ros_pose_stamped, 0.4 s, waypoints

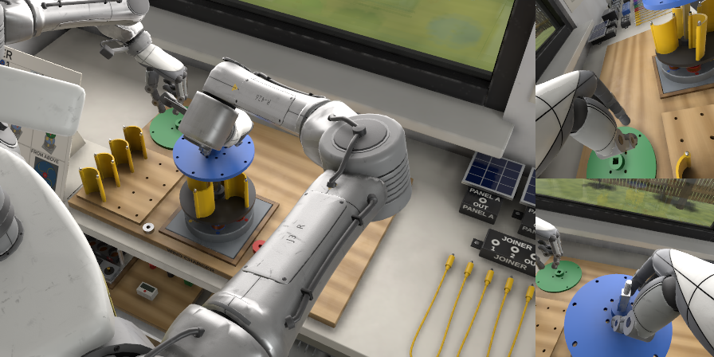R 504 327 241, -11 40 -91, 97 24 -1, 13, tips 15 29 134, 17 69 135, 7 49 67, -11 46 60. L 544 588 140, -13 -12 -98, -70 72 0, 6, tips 16 -34 134, 17 -67 136, 7 -47 80, -11 -43 71. Camera 39 -471 1086, 42 56 -72, 80 -60 0
right_pose: {position: {x: 0.5044, y: 0.3274, z: 0.2413}, orientation: {x: -0.603, y: -0.769, z: -0.129, w: 0.170}}
right_gripper: {position: 0.0135}
right_thumb: {thumb_x: 0.0151, thumb_y: 0.0292, thumb_z: 0.1337}
right_index: {index_x: 0.0169, index_y: 0.0691, index_z: 0.1352}
right_middle: {middle_x: 0.0070, middle_y: 0.0488, middle_z: 0.0673}
right_ring: {ring_x: -0.0108, ring_y: 0.0462, ring_z: 0.0600}
left_pose: {position: {x: 0.5439, y: 0.5878, z: 0.1400}, orientation: {x: 0.374, y: -0.923, z: 0.033, w: 0.082}}
left_gripper: {position: 0.0061}
left_thumb: {thumb_x: 0.0159, thumb_y: -0.0345, thumb_z: 0.1340}
left_index: {index_x: 0.0167, index_y: -0.0667, index_z: 0.1357}
left_middle: {middle_x: 0.0068, middle_y: -0.0468, middle_z: 0.0799}
left_ring: {ring_x: -0.0106, ring_y: -0.0433, ring_z: 0.0710}

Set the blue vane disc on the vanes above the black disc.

right_pose: {position: {x: 0.5040, y: 0.3277, z: 0.2006}, orientation: {x: -0.603, y: -0.768, z: -0.131, w: 0.170}}
right_gripper: {position: 0.0000}
right_thumb: {thumb_x: 0.0156, thumb_y: 0.0512, thumb_z: 0.1267}
right_index: {index_x: 0.0199, index_y: 0.0472, index_z: 0.1273}
right_middle: {middle_x: 0.0070, middle_y: 0.0481, middle_z: 0.0680}
right_ring: {ring_x: -0.0108, ring_y: 0.0457, ring_z: 0.0602}
left_pose: {position: {x: 0.5438, y: 0.5879, z: 0.1400}, orientation: {x: 0.374, y: -0.923, z: 0.034, w: 0.082}}
left_gripper: {position: 0.0060}
left_thumb: {thumb_x: 0.0156, thumb_y: -0.0339, thumb_z: 0.1341}
left_index: {index_x: 0.0165, index_y: -0.0670, index_z: 0.1353}
left_middle: {middle_x: 0.0066, middle_y: -0.0475, middle_z: 0.0797}
left_ring: {ring_x: -0.0106, ring_y: -0.0431, ring_z: 0.0710}
